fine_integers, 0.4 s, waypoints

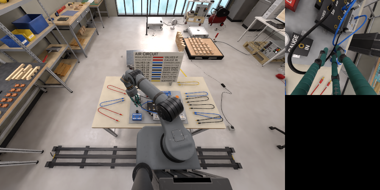R 457 207 98, -40 -36 -84, -25 -84 48, 33. Base. Head 0 57. Camera 10 169 971, 54 0 -84, 0 -100 0
45745,20693,9832,26051,-4766,-4671,3302,0,0,0,-19,9984

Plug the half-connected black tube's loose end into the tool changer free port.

45750,20685,9850,26074,-4772,-4651,2,-1,-23,0,-109,9997
